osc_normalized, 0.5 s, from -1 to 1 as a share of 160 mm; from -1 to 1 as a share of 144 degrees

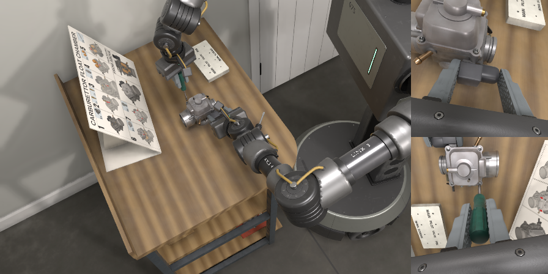R 609 -150 976, 0 0 -100, 90 44 0, 19. L 523 -85 835, 19 -80 -57, -97 -24 0, 50. Base. Camera 623 654 1989, -3 -50 -86, -96 26 -12

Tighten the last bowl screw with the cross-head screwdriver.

[-0.042, -0.011, 0.120, 0.000, 0.000, -0.044, 1.00, 0.000, 0.000, 0.000, 0.000, 0.000, 0.000, 0.26, 0.000, 0.000, 0.000]
